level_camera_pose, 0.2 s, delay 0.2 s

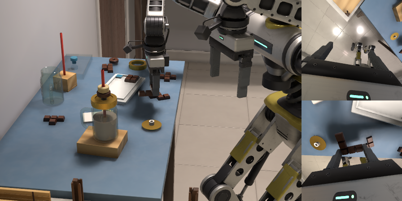R 11 691 1452, 0 100 -1, -14 1 99, 64. L 174 466 1011, 0 100 0, -38 0 92, 110. Base. Camera 762, 0 45 89, 100 0 0
R503673613500600499486501599064 L543616503500600500462500592110 B500500500

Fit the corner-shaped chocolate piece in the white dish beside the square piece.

R489672633500600500434500575062
